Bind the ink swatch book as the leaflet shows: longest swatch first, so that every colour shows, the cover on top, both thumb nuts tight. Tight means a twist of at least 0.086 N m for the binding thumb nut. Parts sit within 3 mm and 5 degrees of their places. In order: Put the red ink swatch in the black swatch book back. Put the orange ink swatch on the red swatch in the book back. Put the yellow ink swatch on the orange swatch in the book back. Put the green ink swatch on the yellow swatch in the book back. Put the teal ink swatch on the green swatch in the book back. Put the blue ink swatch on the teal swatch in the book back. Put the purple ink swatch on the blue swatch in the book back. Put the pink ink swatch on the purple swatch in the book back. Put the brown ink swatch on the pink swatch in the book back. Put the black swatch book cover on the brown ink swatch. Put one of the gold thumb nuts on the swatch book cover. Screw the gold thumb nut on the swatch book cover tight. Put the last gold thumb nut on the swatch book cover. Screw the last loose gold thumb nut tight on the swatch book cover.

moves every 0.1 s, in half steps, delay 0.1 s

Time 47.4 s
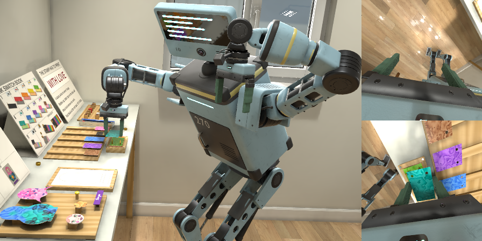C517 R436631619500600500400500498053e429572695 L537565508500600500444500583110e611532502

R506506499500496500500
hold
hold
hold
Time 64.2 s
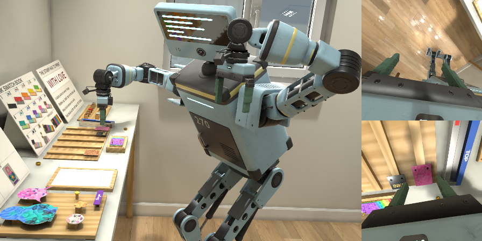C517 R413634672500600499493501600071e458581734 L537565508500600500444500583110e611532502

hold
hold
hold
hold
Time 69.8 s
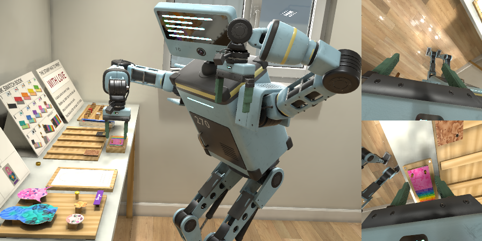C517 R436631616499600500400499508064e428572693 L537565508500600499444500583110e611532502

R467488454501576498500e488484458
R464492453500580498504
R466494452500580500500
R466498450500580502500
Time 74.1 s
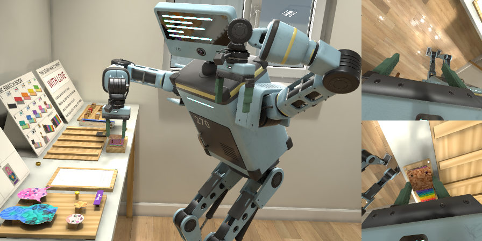C517 R438632618500600500400500496053e429572695 L537565508500600500444500583110e611532502

hold
hold
R500500500
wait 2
R500502500
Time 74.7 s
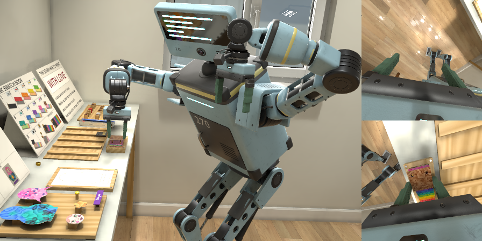C517 R438632619500600500400500495053e429573695 L537565508500600500444500583110e611532502

R500506500
R500510502
R500512502
R500512500
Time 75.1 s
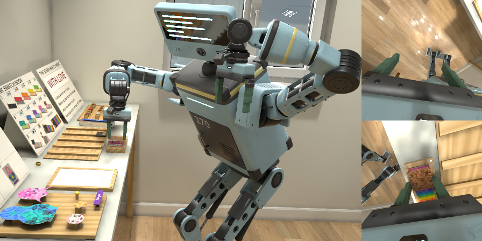C517 R438634619500600500400500495053e429574695 L537565508500600500444500583110e611532502

R500512500
R500508500
R500504500
hold
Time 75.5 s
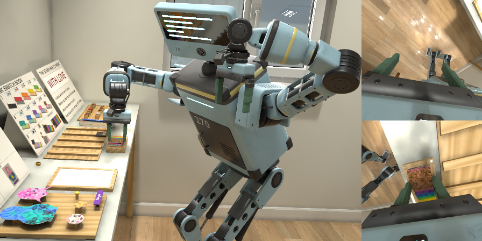C517 R438636619500600500400500495053e429574695 L537565508500600500444500583110e611532502

hold
hold
R500500500500500500514
R500500500500500500511
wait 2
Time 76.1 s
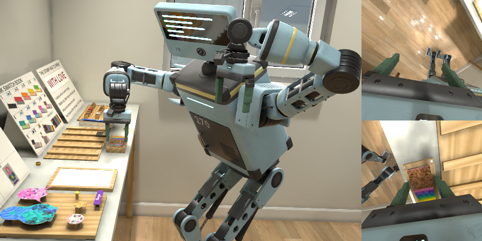C517 R438636619500600500400500495064e429574695 L537565508500600500444500583110e611532502

R498492500
R499476502500502500500
R492468516500520500500e508482519 Le500500500
R478472538500550500500e519486539
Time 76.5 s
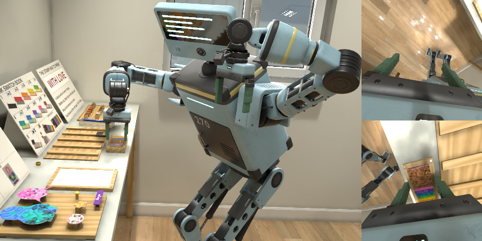C517 R437633619500600500400500497064e430572697 L537565508500600500444500583110e611532502

R468482555500570498500
R463492562500578498500
R464496564500580500504
R464496564502580500500
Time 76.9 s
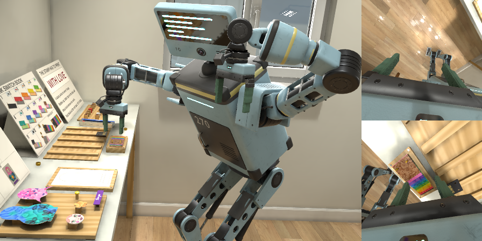C517 R431629631500600499412501547065e436574710 L537565508500600500444500583110e611532502

R464498564502580500500
R462500564500580500500
R464508564500580500500
R468520557502578500500
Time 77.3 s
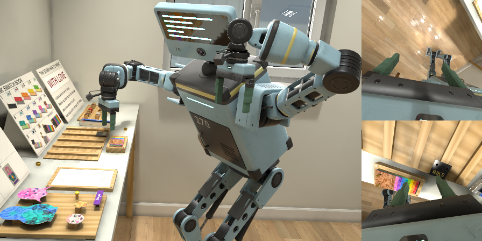C517 R423629645500600499454501589068e444577720 L537565508500600500444500583110e611532502

R475528543502564500503
R485528524500542502500
R496522509500522502496
hold
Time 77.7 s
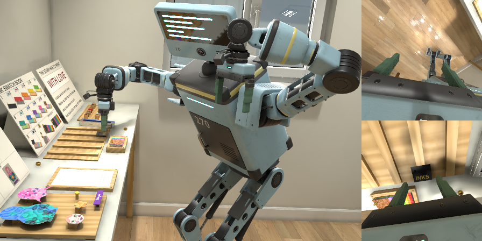C517 R418635652500600500493500600071e447579724 L537565508500600500444500583110e611532502

hold
hold
hold
hold
R500510500500500500503
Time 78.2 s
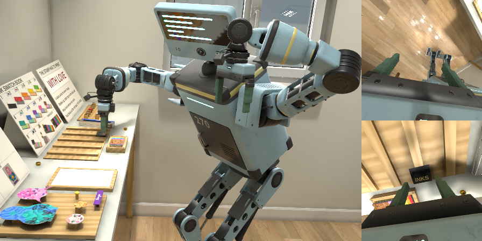C517 R418635652499600500495500600067e447579724 L537565508500600500444500583110e611532502

R500520500
R500528500500500500495
R500530500500498500494
R500520500
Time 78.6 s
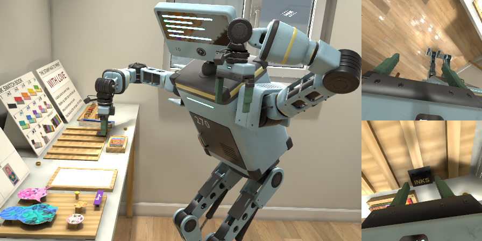C517 R418641652500600500494500600064e447580724 L537565508500600500444500583110e611532502

R500508500500500500485
hold
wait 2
R500498500
R500484500500498500500
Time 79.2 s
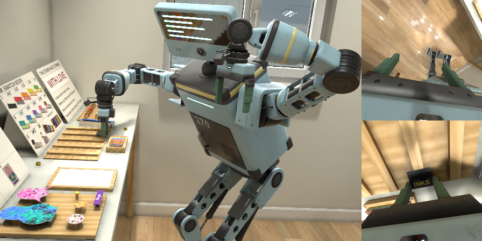C517 R418642652500600500494500600053e447580724 L537565508500600500444500583110e611532502

R501466498500492500500
R509452486500466500500e494484493 Le500500500
R517450469500440500500e484480483
R526460453500426500500e477482471
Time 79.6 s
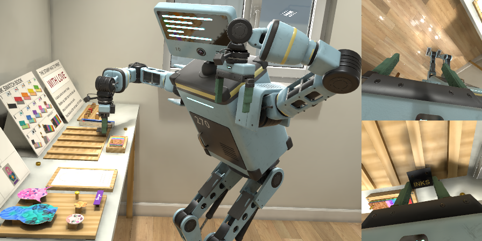C517 R420634650499600500477500597053e445577722 L537565508500600499444500583110e611532502

R533476441500420498500e466486461
R536488434500420500500e464482451
R538496434500420500500
R540500433500420500500
